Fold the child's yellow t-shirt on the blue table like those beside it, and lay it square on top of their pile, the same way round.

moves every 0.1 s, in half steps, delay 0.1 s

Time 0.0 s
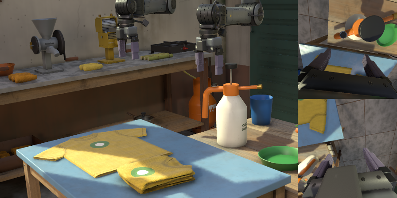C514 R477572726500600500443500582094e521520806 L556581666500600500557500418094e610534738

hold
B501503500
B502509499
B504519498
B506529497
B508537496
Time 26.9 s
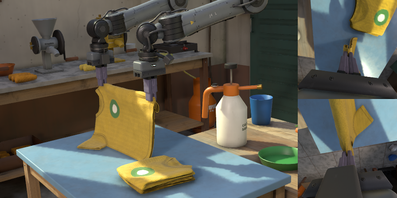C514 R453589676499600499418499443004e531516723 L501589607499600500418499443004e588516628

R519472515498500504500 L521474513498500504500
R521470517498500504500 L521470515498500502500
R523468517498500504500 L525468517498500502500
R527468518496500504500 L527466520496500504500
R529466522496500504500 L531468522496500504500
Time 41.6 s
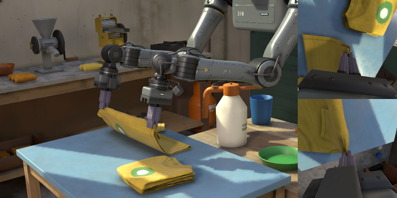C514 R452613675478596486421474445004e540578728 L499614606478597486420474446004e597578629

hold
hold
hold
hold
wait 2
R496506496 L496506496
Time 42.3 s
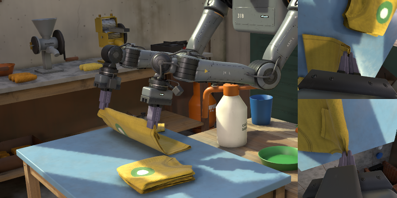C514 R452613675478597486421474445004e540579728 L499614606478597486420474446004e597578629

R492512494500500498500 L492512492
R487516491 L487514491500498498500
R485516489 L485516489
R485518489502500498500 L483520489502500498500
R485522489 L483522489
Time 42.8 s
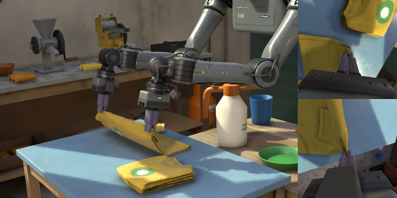C514 R449617673479597486420475445004e538577726 L497617604480597485420475445004e595576627

R481522489 L483522489
R481524489502500498500 L483522487500500498500
R483524489 L483524487502500498500
R481524487500500498500 L481522487
R483526487 L483524489502500498500
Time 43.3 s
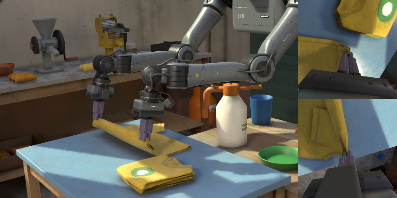C514 R444624669482597487420478445004e532570722 L492624600482597487420477445004e589570624

R483524489502500498500 L483526489
R483522489 L483524489
R483522489 L485522489500498498500
R487522491502500498500 L485522491502500498500
R487520491 L485520491
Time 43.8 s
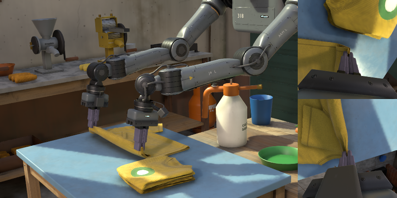C514 R440630667483598488419479445004e526564719 L488630598483598488420479444004e584564623

R487516491 L490516493500500500500
R492514494e477470489 L492512494
R496508498e488482493 L496508496
Re496494496
hold
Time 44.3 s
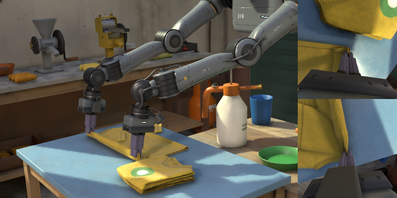C514 R437634665484598489419481444004e520554716 L485634596484598489419480444004e578557622

hold
hold
R500500500500500498519 L500500500502500498519
hold
L498500500500500500500
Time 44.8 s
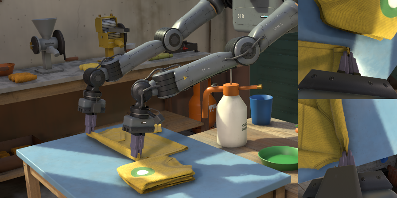C514 R437634665485598489419481444004e520552716 L485634596485598489419481444004e577555622

hold
hold
hold
R500498500500500502522 L500498498500500500522
R498496498 L498496498
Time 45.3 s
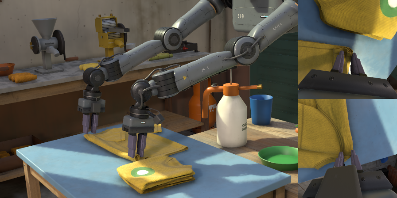C514 R437634665485598489419481444030e520552716 L485634596485598489419481444030e578556622

R498494496 L498492498
R494480496 L494480496
R494470498 L494470496
R500464500 L500462500
R504460502 L504460502
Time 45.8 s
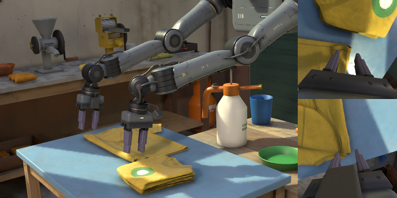C514 R436629664484598489419481444045e520554716 L484629595484598489419481444045e578555622

R508460506 L508460506
R510466507 L510464505
R506480506 L508480504
R502494502
hold
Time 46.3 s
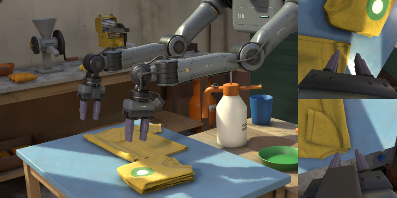C514 R438620665484598489419481444045e524561718 L486620596485598489419481444045e581561622

hold
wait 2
L498500502
hold
L500502502
hold
